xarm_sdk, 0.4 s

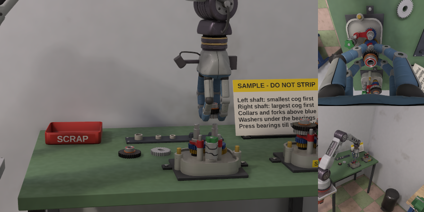R 871 184 128, 0 0 -100, 1 100 0, 12, tips 19 -15 145, 18 14 146, -18 13 145, -18 -14 146. Camera 581 -983 406, 14 97 -21, 99 -14 0
arm.set_servo_cartesian([870.7, 184.0, 128.3, 179.9, -0.2, 179.6])
arm.set_gripper_position(82)
arm.move_thumb(19.2, -14.6, 145.4)
arm.move_index(18.4, 13.6, 146.0)
arm.move_middle(-18.4, 12.9, 145.5)
arm.move_ring(-18.4, -14.3, 145.8)

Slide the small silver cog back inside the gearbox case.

arm.set_servo_cartesian([877.9, 184.1, 119.2, 179.9, 0.0, 179.6])
arm.set_gripper_position(3)
arm.move_thumb(18.4, -6.0, 141.7)
arm.move_index(18.4, -1.6, 139.2)
arm.move_middle(-18.4, -0.6, 139.7)
arm.move_ring(-18.4, 1.3, 139.0)
